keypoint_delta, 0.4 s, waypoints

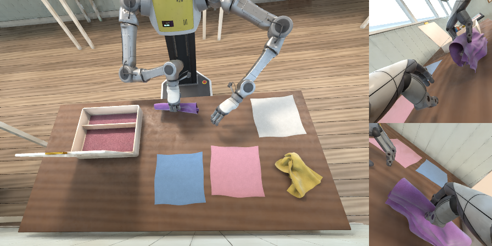R -117 911 552, 0 100 1, -7 1 -100, 0, tips 17 43 133, 24 57 135, 7 57 135, -11 64 131. L 101 932 474, -32 91 -28, 68 42 59, 37, tips 14 -24 134, 25 -77 135, 7 -77 135, -11 -78 132. Base. Camera 999, -8 89 44, 100 9 0

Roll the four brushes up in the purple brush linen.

R500500500t501518493i498488495m500495497r500498499 Lt500500500i500500500m500501500r500501500 B500500500
